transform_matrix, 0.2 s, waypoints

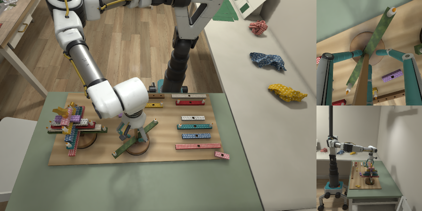R 583 -293 89, 3 0 -100, -79 -61 -3, 42, tips 0 -28 199, 24 13 199, -24 14 199. Base. Camera 823 -270 740, -51 11 -85, 6 99 9
matrix: 0.615 -0.788 0.031 0.583 -0.789 -0.615 0.005 -0.293 0.016 -0.028 -0.999 0.089; gripper: 0.042; thumb: 0.000 -0.028 0.199; index: 0.024 0.013 0.199; middle: -0.024 0.014 0.199
base: 0.000 0.000 0.000

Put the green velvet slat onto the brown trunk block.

matrix: 0.615 -0.788 0.031 0.581 -0.789 -0.615 0.005 -0.296 0.015 -0.028 -1.000 0.089; thumb: 0.000 -0.027 0.199; middle: -0.024 0.015 0.199
